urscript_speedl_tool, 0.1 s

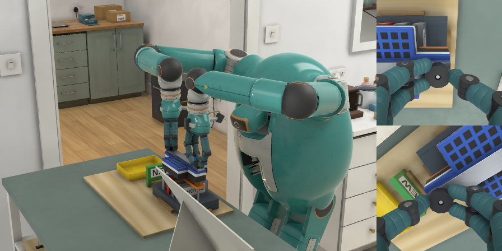R -54 623 1650, 1 100 0, -1 0 -100, 19, tips 0 -19 145, 12 18 146, -12 17 145. L 26 623 1512, 1 100 1, 46 0 -89, 17, tips 0 18 145, 12 -16 146, -12 -17 146. Base. Camera 797, 0 32 95, 100 0 0

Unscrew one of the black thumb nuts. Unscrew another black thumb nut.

speedl(in_tool([0.000, 0.000, 0.000, 0.02, 0.01, -2.15]), a=5) # right
rq_move(247) # right
set_thumb([0.000, 0.000, 0.000]) # right
set_index([0.000, 0.000, 0.000]) # right
set_middle([0.000, 0.000, 0.000]) # right
speedl(in_tool([0.000, 0.000, 0.000, -0.02, -0.08, -2.06]), a=5) # left
rq_move(251) # left
set_thumb([0.000, 0.000, 0.000]) # left
set_index([0.000, 0.000, 0.000]) # left
set_middle([0.000, 0.000, 0.000]) # left
set_base([0.000, 0.000, 0.00])
